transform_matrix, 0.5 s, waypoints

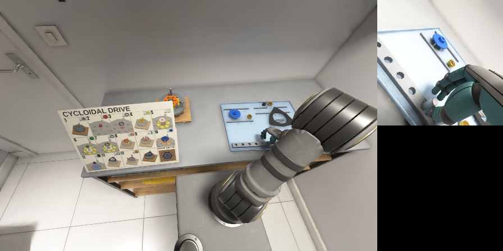R 307 -254 49, 0 0 -100, 99 11 0, 19, tips 13 24 104, 20 56 105, 6 55 105. Base. Head -6 57. Camera 9 151 690, 55 -6 -83, -10 -99 0
matrix: -0.111 0.994 0.002 0.307 0.994 0.111 0.004 -0.254 0.004 0.002 -1.000 0.049; gripper: 0.019; thumb: 0.013 0.024 0.104; index: 0.020 0.056 0.105; middle: 0.006 0.055 0.105
base: 0.000 0.000 0.000
head: -0.103 0.987

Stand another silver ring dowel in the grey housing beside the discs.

matrix: -0.111 0.994 0.001 0.306 0.994 0.111 0.003 -0.254 0.003 0.002 -1.000 0.045; gripper: 0.011; thumb: 0.013 0.029 0.104; index: 0.020 0.051 0.105; middle: 0.006 0.049 0.105
